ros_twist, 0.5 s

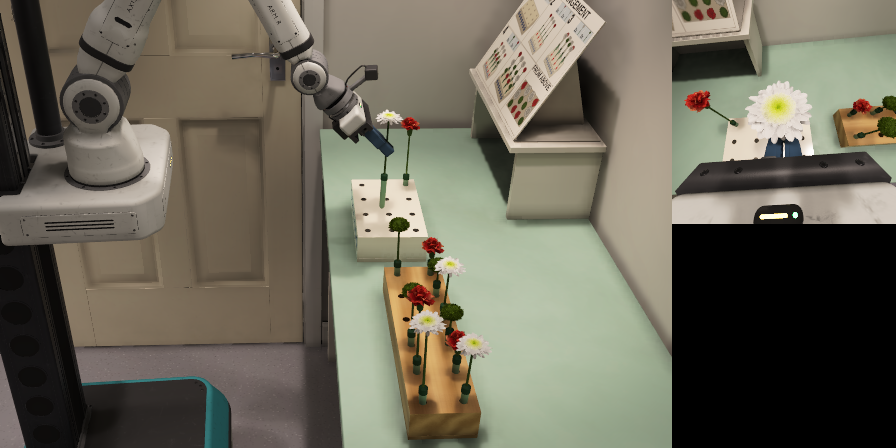R 613 -22 1030, 69 -4 -73, -5 -100 0, 3. Base. Camera 346 -1439 1750, 10 84 -53, 99 -11 2

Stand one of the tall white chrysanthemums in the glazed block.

twist: {linear: {x: 0.072, y: 0.138, z: -0.026}, angular: {x: -0.01, y: -0.02, z: 0.11}}
gripper: {position: 0.000}
cmd_vel: {linear: {x: 0.000, y: 0.000}, angular: {z: 0.000}}
